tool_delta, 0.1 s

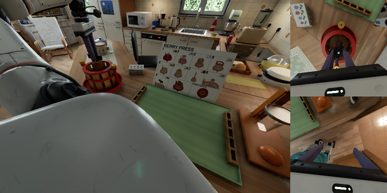R 369 123 -181, 0 100 0, 53 0 -85, 128. L -287 237 570, 1 100 0, 1 0 -100, 34. Base. Head 58 44. Camera 470, 0 70 72, 100 0 0

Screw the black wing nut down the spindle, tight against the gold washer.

R500501500 L501501499500501518488 B500500500 E499500
